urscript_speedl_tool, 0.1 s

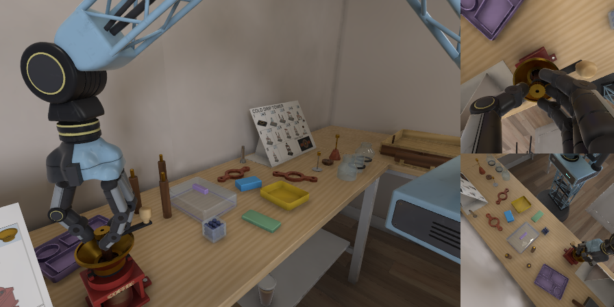R -244 285 388, 0 100 0, 98 0 21, 27, tips 0 -26 176, 30 11 179, 0 24 178, -30 12 179. Camera 467, 0 34 94, 100 1 0

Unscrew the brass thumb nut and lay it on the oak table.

speedl(in_tool([0.000, 0.000, 0.000, 0.00, 0.00, 0.00]), a=5)
rq_move(215)
set_thumb([0.000, 0.063, -0.023])
set_index([0.000, -0.012, -0.015])
set_middle([0.000, -0.023, -0.010])
set_ring([0.000, -0.012, -0.015])
